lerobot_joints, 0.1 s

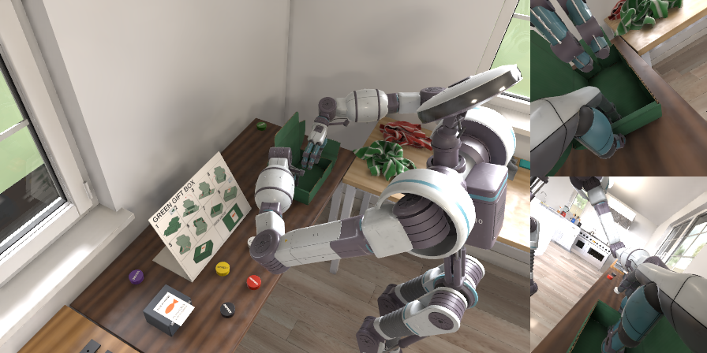R joints 72 57 -69 95 136 -65 -86, 592 -178 150, -11 44 -89, -17 87 46, 99, tips 21 -3 153, 30 116 155, 6 118 154. L joints 67 22 -67 92 61 -74 -19, 632 -70 22, -6 24 -97, -19 95 25, 4, tips 21 -45 151, 31 -69 152, 7 -71 151. Torso joints 517. Base. Camera -74 1025 1361, 44 -57 -69, -79 -62 1
{"right_j1.pos": 71.9, "right_j2.pos": 57.4, "right_j3.pos": -69.3, "right_j4.pos": 94.9, "right_j5.pos": 135.9, "right_j6.pos": -65.5, "right_j7.pos": -86.4, "right_grip.pos": 83, "right_thumb_x.pos": 21.4, "right_thumb_y.pos": -2.5, "right_thumb_z.pos": 153.2, "right_index_x.pos": 30.0, "right_index_y.pos": 116.2, "right_index_z.pos": 154.5, "right_middle_x.pos": 5.9, "right_middle_y.pos": 118.1, "right_middle_z.pos": 154.4, "left_j1.pos": 67.5, "left_j2.pos": 22.1, "left_j3.pos": -67.0, "left_j4.pos": 91.8, "left_j5.pos": 61.1, "left_j6.pos": -74.2, "left_j7.pos": -18.7, "left_grip.pos": 4, "left_thumb_x.pos": 21.4, "left_thumb_y.pos": -45.0, "left_thumb_z.pos": 151.4, "left_index_x.pos": 30.8, "left_index_y.pos": -68.6, "left_index_z.pos": 151.6, "left_middle_x.pos": 6.6, "left_middle_y.pos": -71.2, "left_middle_z.pos": 151.4, "t1.pos": 517.2, "forward.pos": 0.0, "left.pos": 0.0, "turn_left.pos": 0.0}

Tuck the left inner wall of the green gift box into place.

{"right_j1.pos": 72.8, "right_j2.pos": 58.1, "right_j3.pos": -68.9, "right_j4.pos": 94.6, "right_j5.pos": 135.4, "right_j6.pos": -66.5, "right_j7.pos": -85.4, "right_grip.pos": 69, "right_thumb_x.pos": 21.4, "right_thumb_y.pos": 7.5, "right_thumb_z.pos": 153.2, "right_index_x.pos": 30.0, "right_index_y.pos": 109.2, "right_index_z.pos": 154.5, "right_middle_x.pos": 5.9, "right_middle_y.pos": 107.1, "right_middle_z.pos": 154.3, "left_j1.pos": 66.6, "left_j2.pos": 24.8, "left_j3.pos": -66.5, "left_j4.pos": 93.4, "left_j5.pos": 62.1, "left_j6.pos": -73.8, "left_j7.pos": -20.8, "left_grip.pos": 0, "left_thumb_x.pos": 24.5, "left_thumb_y.pos": -70.6, "left_thumb_z.pos": 141.1, "left_index_x.pos": 29.5, "left_index_y.pos": -55.8, "left_index_z.pos": 146.7, "left_middle_x.pos": 6.7, "left_middle_y.pos": -67.1, "left_middle_z.pos": 149.8, "t1.pos": 517.0, "forward.pos": -0.1, "left.pos": 0.1, "turn_left.pos": 0.0}
